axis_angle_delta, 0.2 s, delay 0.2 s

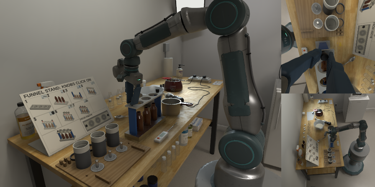R 509 -51 197, 13 -5 -99, 91 -38 14, 20. Base. Camera 29 628 484, 50 -81 -29, -86 -52 -4

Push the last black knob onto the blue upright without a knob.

position: -0.1 0.1 -1.5; gripper: 0.0
base: 0.0 0.0 0.0
